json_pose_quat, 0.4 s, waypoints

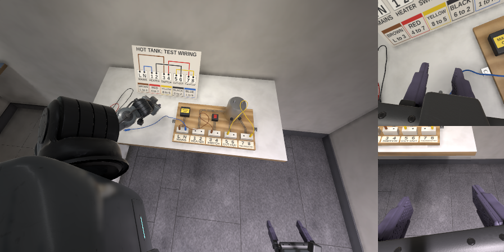R 495 -101 1062, 33 68 -65, 94 -32 14, 94. L 174 615 1016, 27 59 -76, 58 -73 -36, 39. Base. Head 71 63. Camera 181 60 1769, 15 43 -89, 95 -33 0
{"right": {"position": [0.495, -0.101, 1.062], "rotation": [0.189, -0.722, -0.552, -0.373], "gripper": 0.094}, "left": {"position": [0.174, 0.615, 1.016], "rotation": [0.263, -0.903, -0.256, -0.223], "gripper": 0.039}, "base": [0.000, 0.000, 0.000], "head": [1.238, 1.099]}

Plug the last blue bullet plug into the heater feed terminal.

{"right": {"position": [0.494, -0.101, 1.062]}, "left": {"position": [0.066, 0.617, 0.996], "rotation": [0.223, -0.941, -0.228, -0.110], "gripper": 0.040}, "head": [1.236, 1.099]}
